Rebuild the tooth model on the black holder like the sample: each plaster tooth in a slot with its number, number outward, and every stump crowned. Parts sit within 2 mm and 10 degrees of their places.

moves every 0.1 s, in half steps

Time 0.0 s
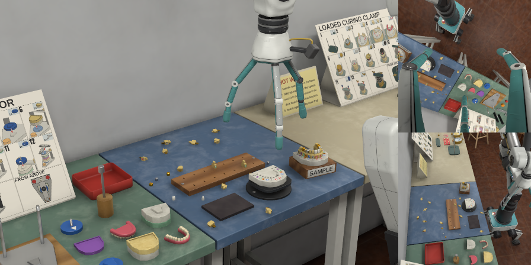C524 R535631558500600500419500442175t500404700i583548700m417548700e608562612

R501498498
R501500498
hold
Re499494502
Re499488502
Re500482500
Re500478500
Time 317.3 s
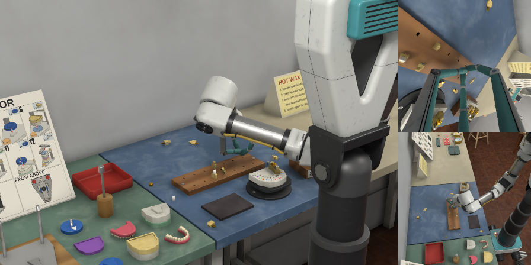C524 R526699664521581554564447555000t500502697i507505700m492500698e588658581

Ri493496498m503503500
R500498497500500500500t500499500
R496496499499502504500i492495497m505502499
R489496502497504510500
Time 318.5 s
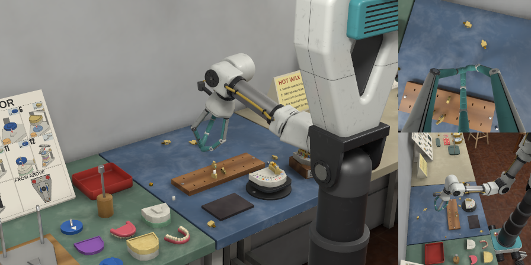C524 R498701678463589525590528534000t500500697i507505701m491501698e576654585

R411512553444530575500
R415516551442526571500
R428520543447522561500t500499500i494497497
R446524532457516548500
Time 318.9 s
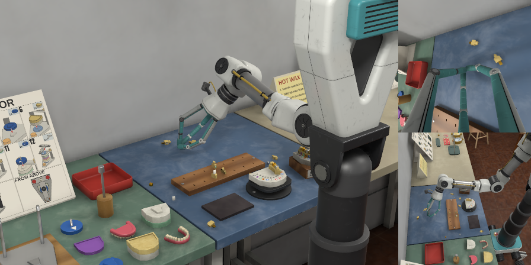C524 R482703685433574507574567506000t500500697i507505700m491501698e569648595

R467528518472510531500
R484532505
R493524500
hold
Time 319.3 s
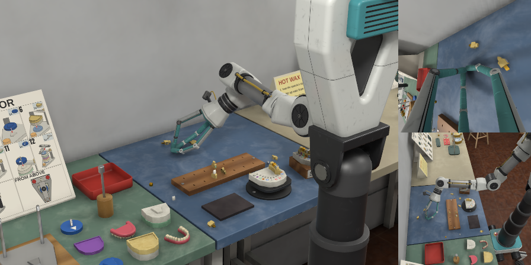C524 R479708687426567502567574498000t500500697i507505700m491501698e568645601

Rt500498500i494498498
hold
hold
Rt500488502i504503500m500506501
Rt500482502i509506500m495508501
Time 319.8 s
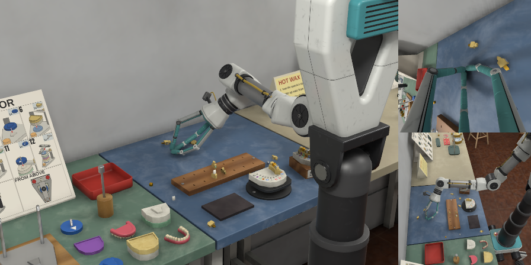C524 R479708687426567503567574498006t500492698i508506699m491505699e568645601

Rt500481501i512508500m490508501
Ri511507501m492505501
Rt500496501i508505501m495504501
Rt500500501m497503501
Rm497503501
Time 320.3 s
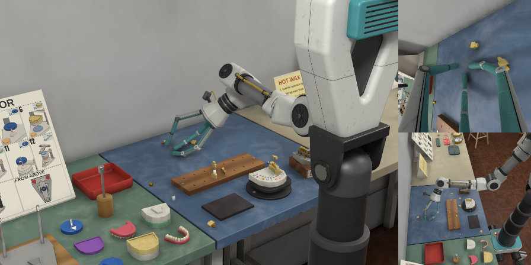C524 R479707687426567503567575498027t500478699i518509699m484509699e568645601

Rt500501500
Rt500501500
R502496497t500501500m497504501
R501488498t500501500i503504502
R494478498t500501500i502503501
R484468498i500502501
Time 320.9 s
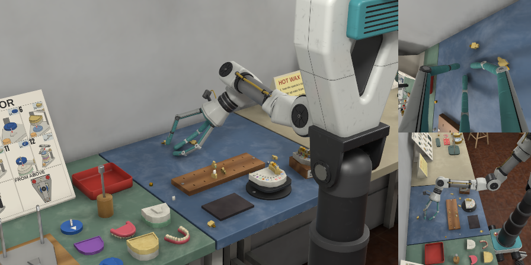C524 R478706687426567502567574498032t500480699i520512700m481512700e568645601

R480468497i498499500m501499500
Ri497498499m502498499
Ri498498499
Rm501499500
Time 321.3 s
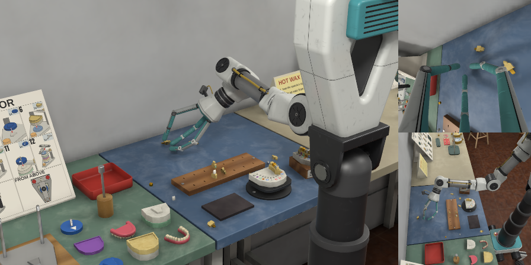C524 R476703687426567503567574498028t500480699i518511699m483511699e566644601

hold
R500496497
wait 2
R500484497
R500472497
R500464497
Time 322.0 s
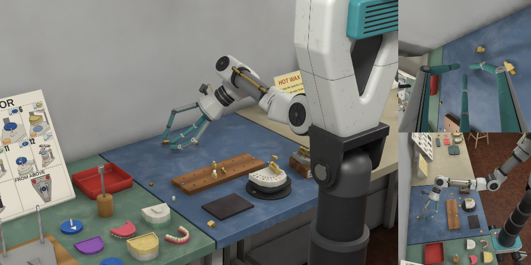C524 R476701687426567502567574498028t500480699i518510699m483510700e566644600

R501462496501500496500
R504464485500500477500
R505468474499500454500
R505470464499500437500
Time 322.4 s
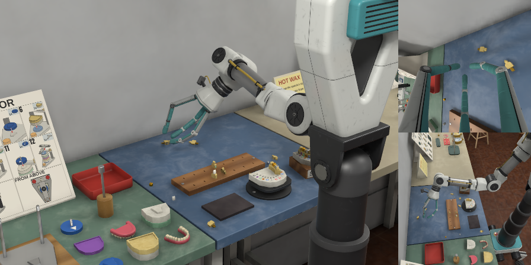C524 R477696685433574502574567498028t500480699i518510699m483510700e563643600

R506474462498500429500
R506474462499502427500
R507476463499502424500
R506478462501500426500
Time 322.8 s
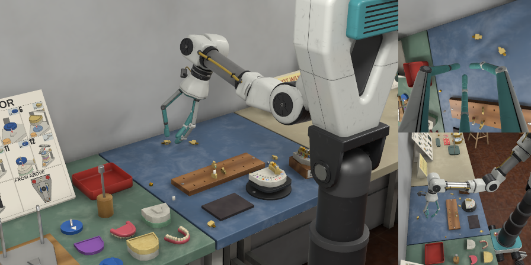C524 R480694679467594501594533496028t500480699i518510699m483510700e554635603

R506478465501500428500
R506484475501500448500
hold
hold
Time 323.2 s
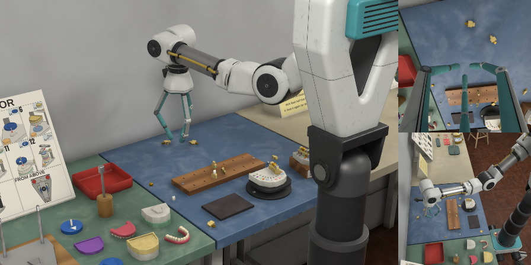C524 R483692675499600501600501496028t500480699i518510699m483510700e545624607

R504496495500500497500
hold
hold
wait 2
R515490496500506500500t500499500i501500500m499500500
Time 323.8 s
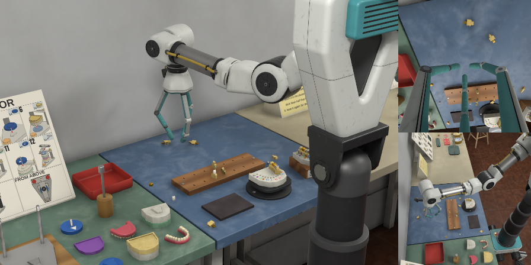C524 R483692675500600500600500496028t500480699i518510699m483510700e545624607

R534486498500512500500
R566488499500520500500e537542490
R594496501500528500500
R615502503500532500500
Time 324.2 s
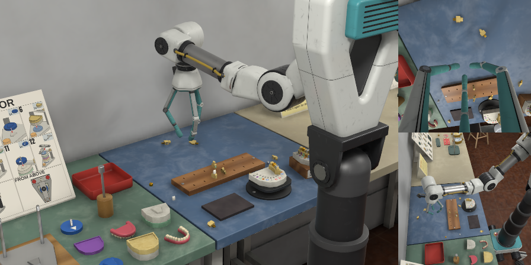C524 R492690675500600500599500487029t500479699i519510699m482510700e550630605

R626510502500534500500
R630514502501536498500
R632516501500536497500
R632516501500536497500e558548479
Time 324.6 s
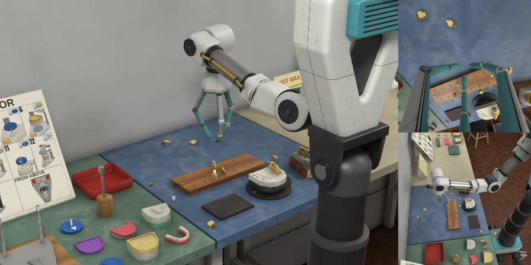C524 R513692675499600501594501467029t500479699i519510699m482510700e560641599

R633518502498536499500
R633520502498536499500
R630520502500536500500
R626522502500534497500
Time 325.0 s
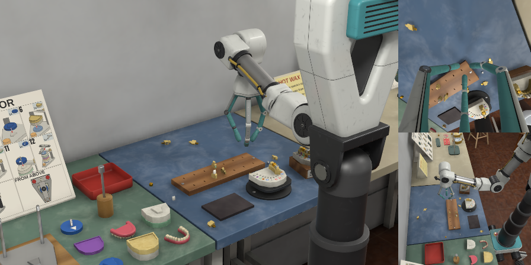C524 R535696676499600500586501448029t500479699i519510699m482510700e569648595

R616524502500534497500e528520476
R593528499500528497500e516514479
R566528499501522498500
R537520497
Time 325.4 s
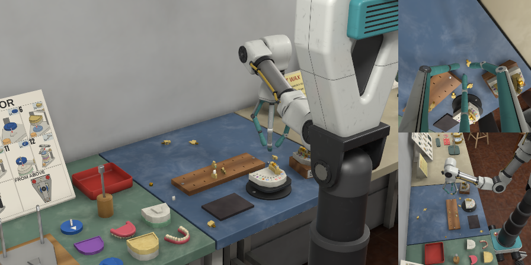C524 R552701676499600500576500435029t500479699i519510699m482510700e573651591

hold
R507502498
hold
hold
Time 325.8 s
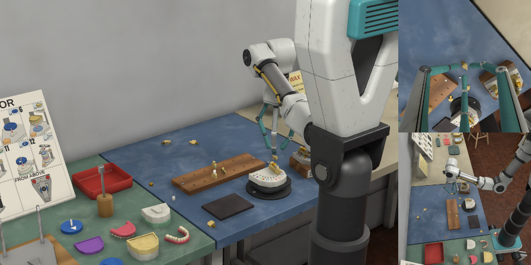C524 R554702676500600501574500433029t500479699i519510699m482510700e574652590

hold
hold
R500508497
R501520498
R501528498
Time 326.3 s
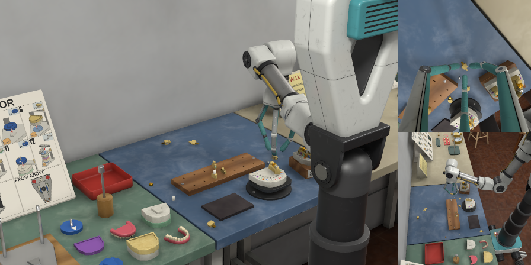C524 R554704676500600500574500433029t500479699i519510699m482510700e574652589

R500526500
R498520499
R500514497
R500508497
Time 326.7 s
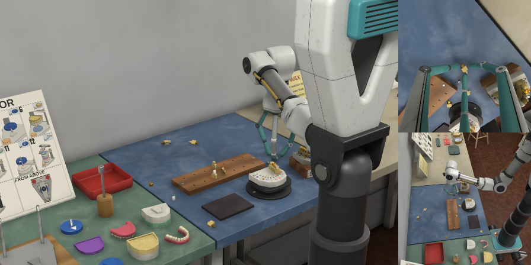C524 R554708676500600500574500433029t500479699i519510699m482510700e574652589

hold
hold
hold
Rt500504500i496498500m505497500
hold
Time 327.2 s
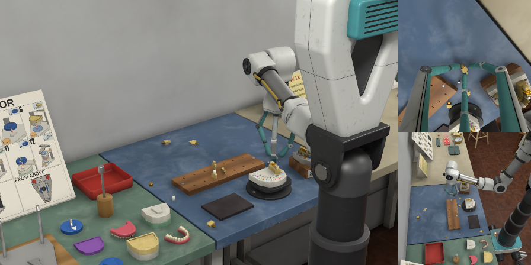C524 R554709676500600500574500433027t500480699i518510699m483510700e575652589

Rt500504500i496498500m505497500
Rt500504500i496498500m505497500
Rt500504500i496498500m505497500
Rt500504500i496498500m505497500
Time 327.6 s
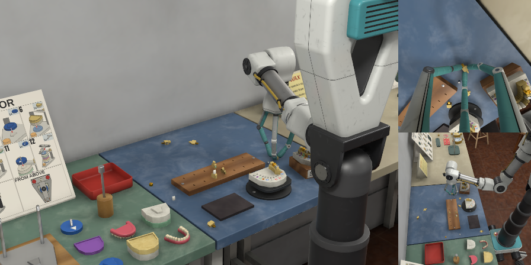C524 R554708676500600500574500433013t500486699i512507700m490506700e575652589

Rt500505500i496498500m501499500
Rt500502499i497498499m504498498
Rm505497498
hold
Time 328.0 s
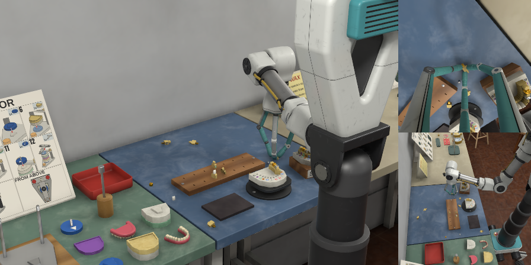C524 R554708676500600501574500433011t500487699i511506699m491505700e575652589

Ri498499499m504498498
hold
hold
R496498502500496500500
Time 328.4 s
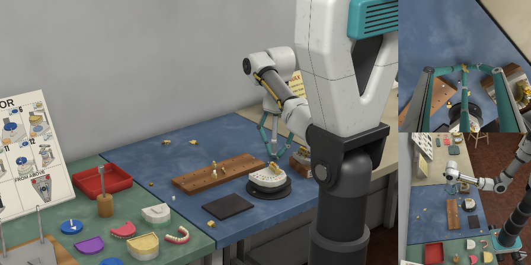C524 R554708676500600500574500433011t500487699i510506699m491505699e575652589

R493498510500488500500
R487498518500482500500
R483498522500476500500m503497499
R478498526500472500500
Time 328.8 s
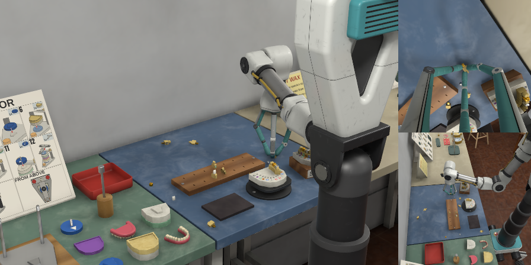C524 R552708679500600500581500441011t500487699i510506699m491505699e575652592

R478498529500470500500
R478498529500470500500m503498499
R480498527500472500500
R483498522502476501500
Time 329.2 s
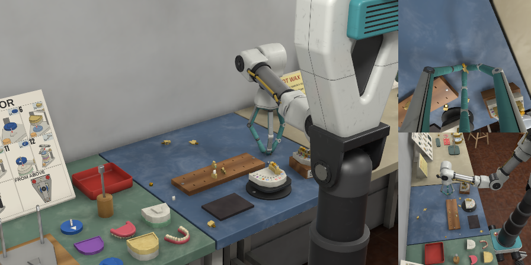C524 R549708684501600500589499455010t500487699i510507699m491504699e575650598

R484498518502480501500i500498500
hold
R495498504m503499500
R498498499500498500500t500501500i499500500m501500500
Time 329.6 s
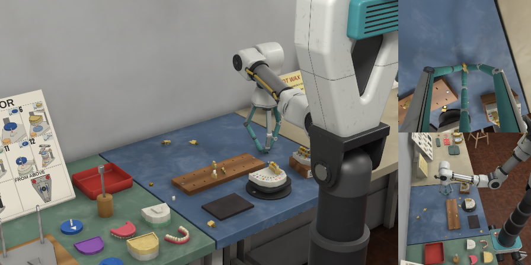C524 R547708687500600500592500462010t500487699i510506699m491504700e575649600

Rt500499500i500501500m499500500
Rt500498500i501501500m498501500
Rt500497500i502501500
Rt500497500i503501500m498502500
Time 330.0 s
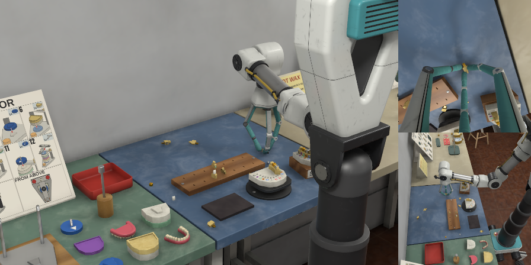C524 R547708687500600500592500462015t500484699i511508699m489505700e575649601

Rt500495500i506503500m494504499
Rt500495500i507503500m493505499
Rm494504500
Ri502501501
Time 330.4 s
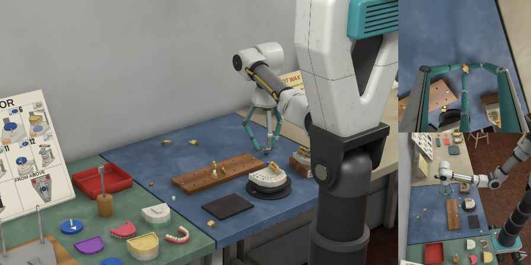C524 R547708687500600500592500462030t500479699i519511699m481510699e575649601

hold
hold
Re514500511
Re528504516
Re540506520
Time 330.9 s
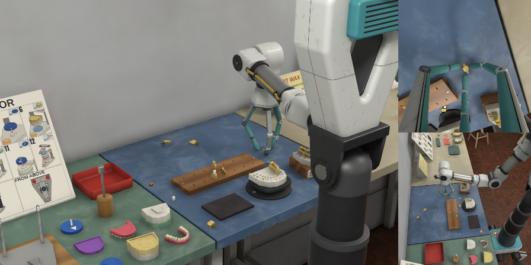C524 R547708687501600500592500462030t500479699i519511700m481510699e577649601

R500494497505504506500i497498499m502499500
R501486496517514518500t500502500i496497499m503499500
R500480493533528532500t500500501i499499500m501500500
R504478488547540547500t500502499i497499499m503499499
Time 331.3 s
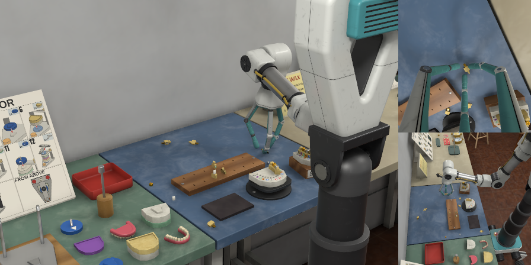C524 R546707687490599512588514454026t500480700i516509699m483510699e582653596

R507478488553548562500t500500501i502501500m499500500
R508480489555550571500t500500501e534538321
R512486491551548573500t500499501i502501501e544526333
R510494493543540567500e556516362
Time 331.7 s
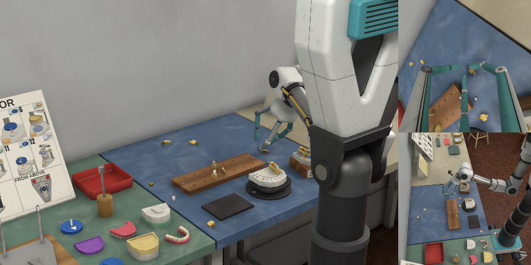C524 R545703688463581546559559445027t500480700i517510699m483509699e587660569

R509500494532530554500t500500499e550508400
R505500496520518533500
hold
hold
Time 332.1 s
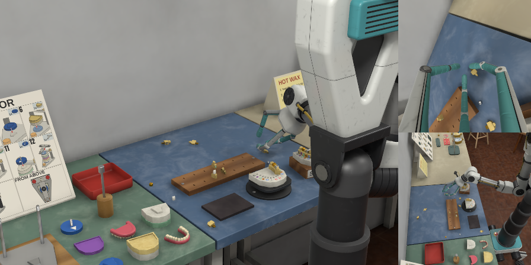C524 R546703689455567559541574447027t500480699i517510700m483509699e593660556

hold
hold
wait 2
R503510492500504500500e515502496
R508520489500508500500e523502490
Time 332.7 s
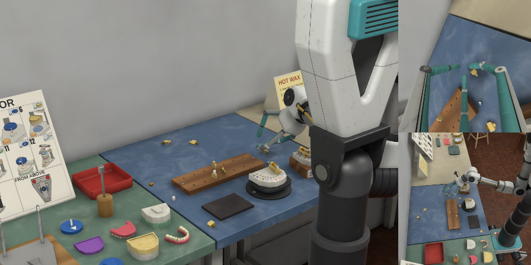C524 R546703689455567559541574447027t500480699i517510700m483509699e593660555

R511528486500512500500e518500483
R511524488500512500500e506498482
R504520491e504500488
R502514494e512502497
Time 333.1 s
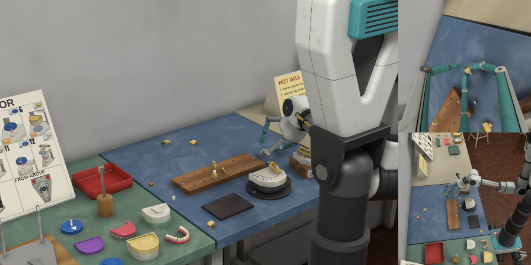C524 R548707687459567562537574444026t500480699i517509699m483509699e595660553

R500508497500502500500e513502502
Rm500503501
Ri501505501
Rm500505501
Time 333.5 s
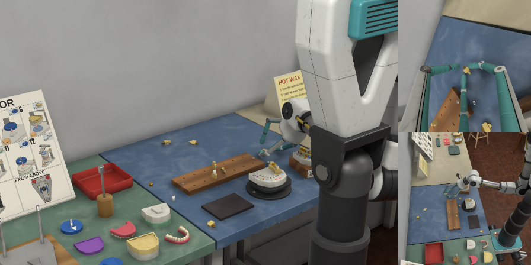C524 R548708687459567562537574444025t500480699i517507699m483507699e596660553

Ri501506501m500506501
Rt500504500i496501501m504502501
Rm504501501
Rt500504501i496500501m504501501
Rt500504500i495500500m504500500
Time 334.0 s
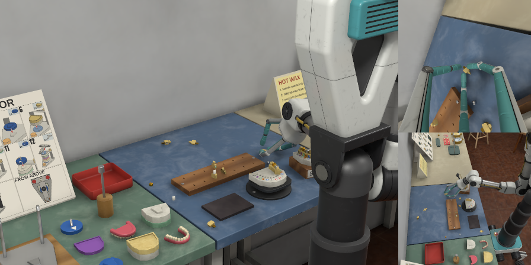C524 R548708687459567562537574444017t500484699i513505699m486505699e596661553

Rt500505500i495500500m504500500
Rt500506500i495500501m504500501
Rt500505500i495500500m500503500
Rt500505500i494500500m500504500
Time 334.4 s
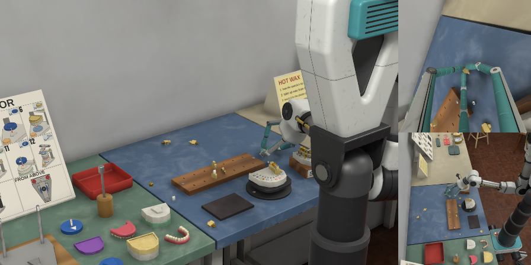C524 R548708687459567562537574444009t500491700i510503700m488504699e596661553

Rt500505500i493499500
Rt500505500
Rt500501499i496501498m503502500
Rt500503498i493499497m506500499
hold
Rt500507498i488496496m510497497
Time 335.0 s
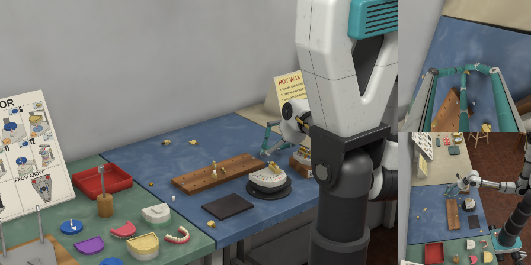C524 R548708687459567562537574444004t500496699i509501700m487504699e596661553

R500500497t500504499i490498497m508499498
Rt500507497i486495494m511497496
hold
Ri486495495
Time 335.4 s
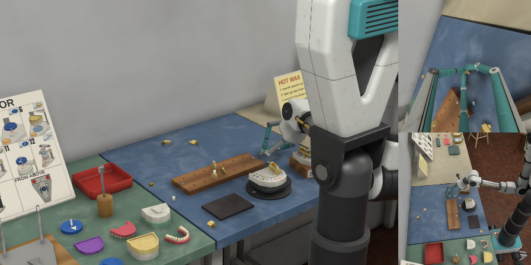C524 R548708687459567562537574444002t500498698i509501700m488503698e596661553

hold
R500496497m511498497
R500494497
R500488497
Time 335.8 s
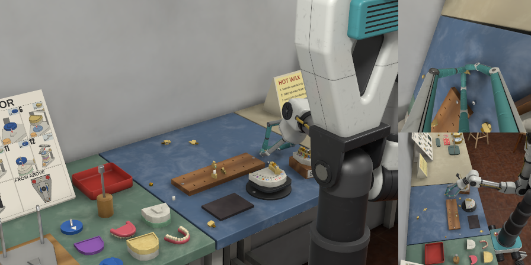C524 R548708687459567562537574444002t500498698i509502700m488503698e596661553

R500482497
R498480499
R498482499
hold
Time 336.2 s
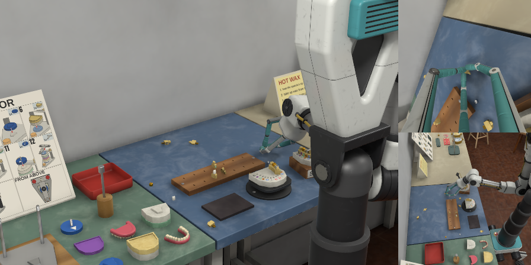C524 R548706687459567562537574444002t500499698i509502700m488503699e596660553

R500492497
hold
hold
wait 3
R495486494505494486500
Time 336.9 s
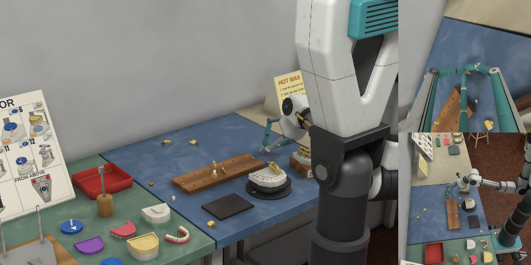C524 R548705687459567562537574444002t500499698i509502700m488503698e596660553

R488478489512486471500
R478472483517472450500e504502508
R470474477521462431500e508504513
R465476474523456420500e510504523
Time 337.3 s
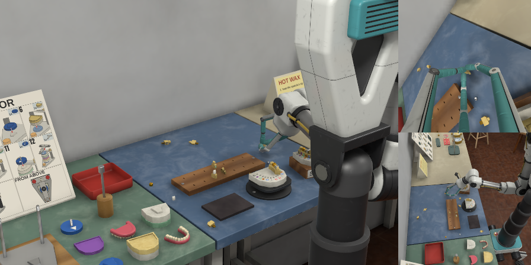C524 R546702685468571562560567455002t500499698i509502700m488503699e596661553

R461480469522452414500e507504530
R461482469519450412500e506504539
R460488467514448411500e501504548
R458488469509446412500e495502556
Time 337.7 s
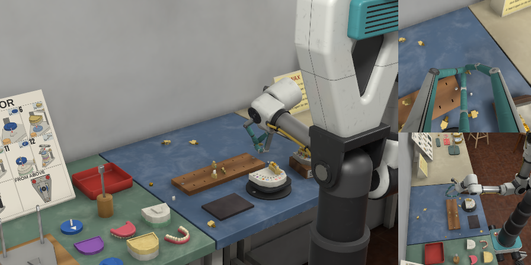C524 R541700680487576564594530483002t500499698i509502700m488503699e597661559

R460490467504446411500e487500560
R461490469501446411500e478496563
R461490469497446410500e469494562
R461492469493448412500e461490563
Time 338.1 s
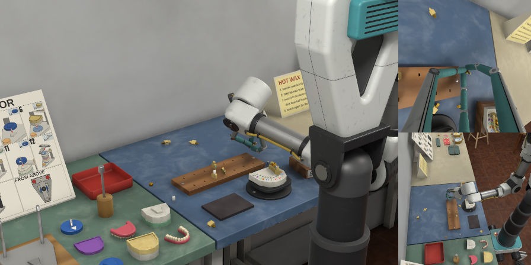C524 R535699675507577563597480514002t500499698i509502700m488503699e594661568

R461494469489448412500
R461498469486450412500
R462502471481452416500
R468508476481460428500
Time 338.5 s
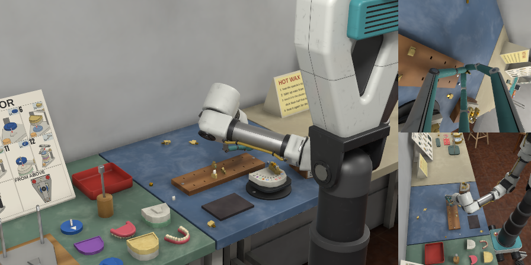C524 R530699671527573562568439542002t500499698i509502700m488503698e586658578

R478514483483468445500
R488512489489480464500
hold
hold
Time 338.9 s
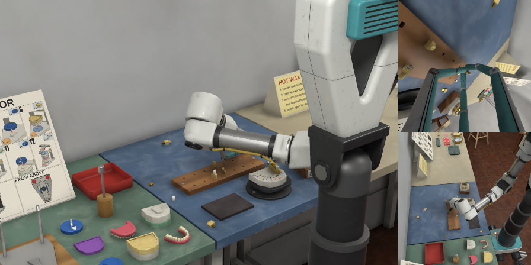C524 R528701669537570561544429555002t500499698i509502700m488503698e580656582

hold
R500498497499500502500
hold
hold
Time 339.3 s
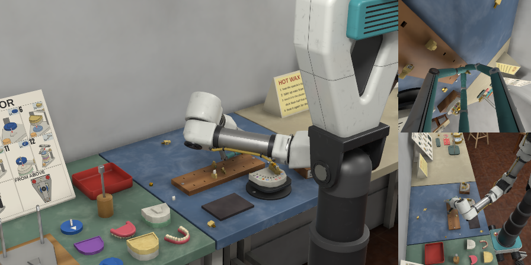C524 R528701669537570561543429556002t500499698i509502700m488503698e580656582

R500500497
R499504494502500501500
R499508494
R499510494
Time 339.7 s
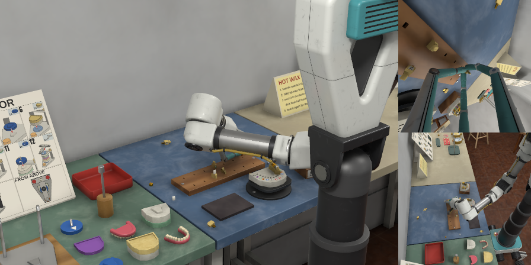C524 R528702668536570561544429556002t500499698i509502700m488503698e580656581

R500508497
R500506497
R498504499
R500502497
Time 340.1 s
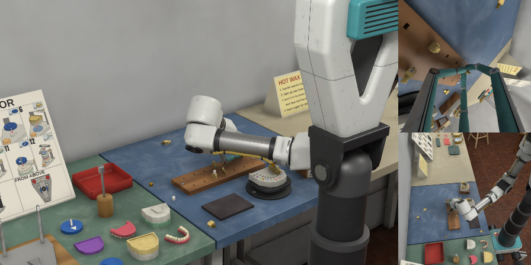C524 R528703668536570561544429555002t500499697i509503700m488504699e580656581

hold
hold
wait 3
R501498498
R501494498
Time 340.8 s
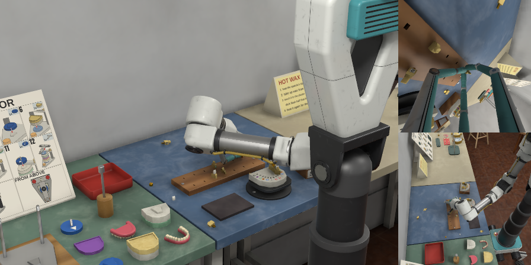C524 R528703668536570561544429555002t500499697i509503700m488504699e580656581

hold
R503494500i486494494
R501498498
R501500498
